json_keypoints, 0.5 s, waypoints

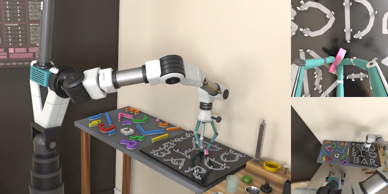R 583 -483 31, -6 -8 -100, -82 57 0, 10, tips 0 -20 199, 6 5 198, -5 5 198. Base. Camera -766 -1399 833, 67 66 -32, 71 -70 5
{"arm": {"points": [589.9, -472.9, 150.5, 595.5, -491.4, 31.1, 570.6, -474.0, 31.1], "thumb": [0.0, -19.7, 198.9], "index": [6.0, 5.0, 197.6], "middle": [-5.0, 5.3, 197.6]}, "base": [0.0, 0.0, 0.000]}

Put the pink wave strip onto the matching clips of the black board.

{"arm": {"points": [590.0, -474.6, 165.0, 601.5, -494.9, 45.5, 566.2, -473.1, 45.6], "thumb": [0.0, -26.5, 199.4], "index": [14.9, 9.4, 198.1], "middle": [-14.2, 9.5, 198.2]}, "base": [0.1, 0.1, 0.000]}
